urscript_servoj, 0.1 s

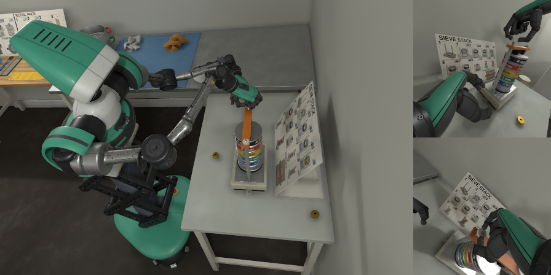R joints 96 -3 -72 67 50 -85 55, 586 138 313, -1 0 -100, 99 17 -1, 10, tips 18 29 106, 18 63 108, 6 45 62, -10 42 56, -22 42 51. L joints 26 40 5 77 101 -80 -15, 522 302 175, -17 -78 -60, -93 32 -16, 52, tips 15 -13 124, 23 -80 126, 6 -80 125, -10 -40 66, -21 -39 59. Torso joints 231. Base. Camera 692 -656 1113, -23 60 -76, 97 18 -16
servoj([1.6698, -0.0526, -1.2551, 1.1628, 0.8704, -1.4852, 0.9646]) # right
rq_move(229) # right
set_thumb([0.018, 0.029, 0.106]) # right
set_index([0.018, 0.063, 0.108]) # right
set_middle([0.006, 0.045, 0.062]) # right
set_ring([-0.010, 0.042, 0.056]) # right
set_little([-0.022, 0.042, 0.051]) # right
servoj([0.4496, 0.6952, 0.0890, 1.3507, 1.7593, -1.3984, -0.2696]) # left
rq_move(116) # left
set_thumb([0.015, -0.013, 0.124]) # left
set_index([0.023, -0.080, 0.126]) # left
set_middle([0.006, -0.080, 0.125]) # left
set_ring([-0.010, -0.040, 0.066]) # left
set_little([-0.021, -0.039, 0.059]) # left
set_torso([0.231])
set_base([0.000, 0.000, 0.0000])

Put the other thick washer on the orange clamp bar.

servoj([1.6893, -0.0436, -1.2929, 1.1641, 0.9040, -1.4622, 0.9813]) # right
rq_move(255) # right
set_thumb([0.018, 0.032, 0.105]) # right
set_index([0.019, 0.057, 0.105]) # right
set_ring([-0.011, 0.043, 0.056]) # right
set_little([-0.021, 0.041, 0.052]) # right
servoj([0.4500, 0.6960, 0.0896, 1.3521, 1.7596, -1.3987, -0.2682]) # left
rq_move(115) # left
set_thumb([0.015, -0.012, 0.124]) # left
set_middle([0.006, -0.081, 0.125]) # left
set_ring([-0.010, -0.040, 0.065]) # left
set_base([0.000, 0.000, -0.0001])
